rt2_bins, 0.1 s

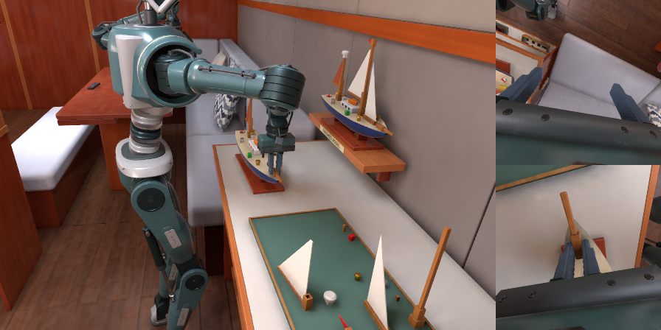R 351 -233 113, 0 0 -100, -99 13 0, 13. L 174 458 360, 1 -1 -100, 0 100 -1, 110. Base. Camera -106 -1139 629, 33 83 -44, 93 -36 2

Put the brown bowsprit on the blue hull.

0 128 128 127 128 128 128 255 128 128 128 128 128 128 0 128 128 128
